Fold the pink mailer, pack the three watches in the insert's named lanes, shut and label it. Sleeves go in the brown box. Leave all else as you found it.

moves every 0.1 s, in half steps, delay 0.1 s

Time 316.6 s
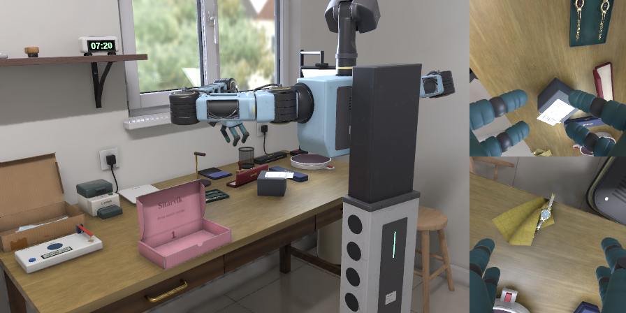C514 R639611703500600500451500413112t518434631i519566631m481566631r481434631e692534653 L500583639515597517455492589036t519526611i519474611m481474611r481526611e464536558

R474500487 B499489500
R474500484 B499488500
R474498484 B500488500
R473498482 B500488500
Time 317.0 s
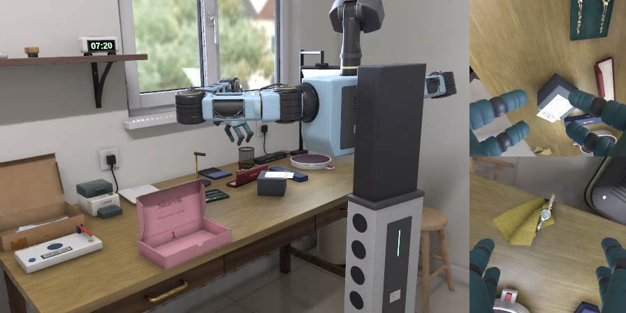C514 R639611703500600500451500413112t518434631i519566631m481566631r481434631e696535656 L504583641516597517455492589036t519526611i519474611m481474611r481526611e468536560

R469500483 B499487500
R467500481 B499486500
R470498482 B499486500
R470498482 B500486500
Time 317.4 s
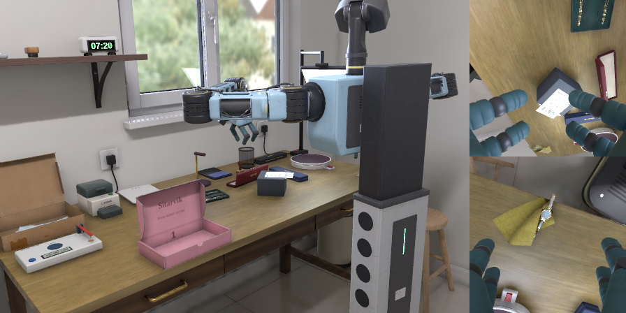C514 R639611704500600500451500413112t518434631i519566631m481566631r481434631e701537661 L510583644515597517455492589036t519526611i519474611m481474611r481526611e474536564

R466498480 B500486500
R465500481 B499485500
R463500479 B499485500
R465498478 B499484500
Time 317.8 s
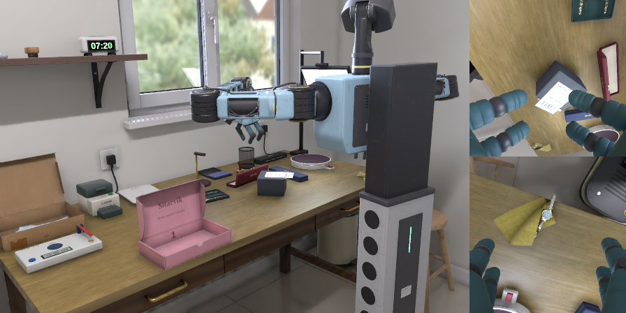C514 R639611704500600500451500413112t518434631i519566631m481566631r481434631e703539665 L515583647516597517455492589036t519526611i519474611m481474611r481526611e479536566

R465498478 B499484500
R463500479 B499484500
R462500478 B499484500
R461500479 B499483500
